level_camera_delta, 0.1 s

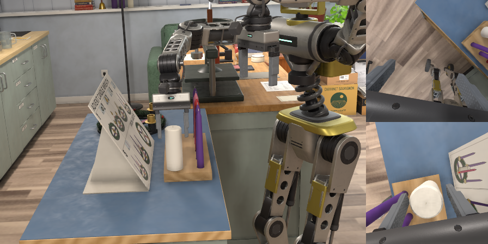R -51 508 1484, 1 95 -31, -100 0 -4, 68. L 177 303 1312, 0 100 0, -50 0 87, 110. Base. Camera 1507, -1 30 95, 100 4 0

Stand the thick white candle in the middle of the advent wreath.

R500500500500500500460 B500500500
